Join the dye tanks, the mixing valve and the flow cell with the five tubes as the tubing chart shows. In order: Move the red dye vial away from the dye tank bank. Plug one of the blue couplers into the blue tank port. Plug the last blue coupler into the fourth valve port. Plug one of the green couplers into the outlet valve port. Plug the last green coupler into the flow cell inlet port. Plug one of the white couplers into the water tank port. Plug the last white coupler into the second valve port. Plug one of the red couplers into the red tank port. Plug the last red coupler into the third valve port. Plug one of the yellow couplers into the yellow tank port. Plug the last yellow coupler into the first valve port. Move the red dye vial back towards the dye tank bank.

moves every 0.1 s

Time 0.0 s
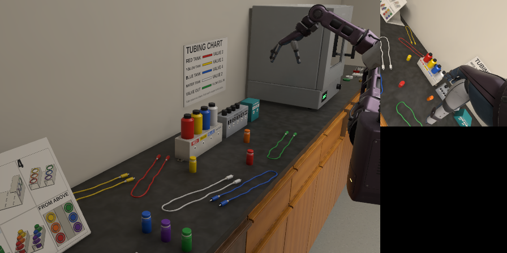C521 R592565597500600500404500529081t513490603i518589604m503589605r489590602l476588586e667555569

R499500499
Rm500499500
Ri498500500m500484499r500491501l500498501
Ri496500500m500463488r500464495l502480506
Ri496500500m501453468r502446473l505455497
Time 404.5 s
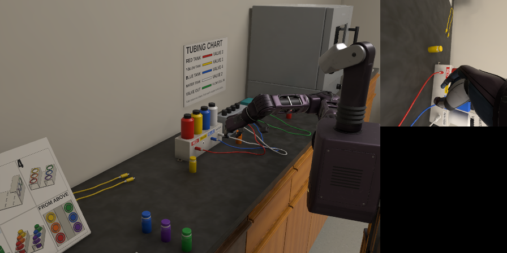C521 R541636577499580560401506490014t513521605i513557605m505537563r492534555l482533550e628602573

B511527512
B515537517
B518545521
B520553524
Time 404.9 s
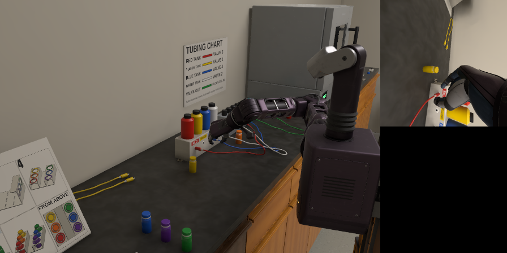C521 R522635559496579561401506485014t513521605i513557605m505537563r492534555l482533550e612602562

B523558526
B524563528
B524564529
B525565530
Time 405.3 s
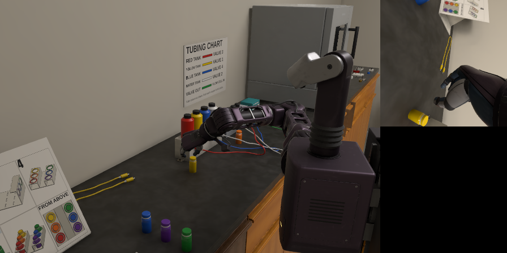C521 R496635530491580560403506477014t513521605i513557605m505537563r492534555l482533550e586602541

B525563529
B523560528
B521555525
B519548522
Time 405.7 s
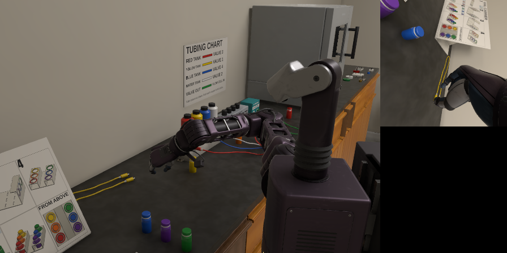C521 R473635501486580559405506469014t513521605i513557605m505537563r492534555l482533550e562602518

B516540519
B512531515
B508521510
B504510504
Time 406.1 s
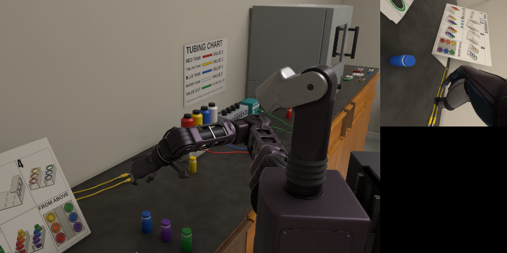C521 R463635487484579559406506466014t513521605i513557605m505537563r492534555l482533550e549602505

hold
hold
hold
hold
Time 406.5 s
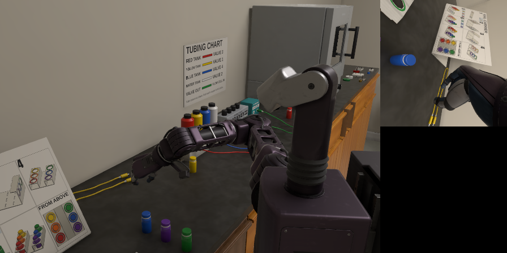C521 R464635487484580558406506466014t513521605i513557605m505537563r492534555l482533550e549602504

hold
hold
hold
R497502507500505500500
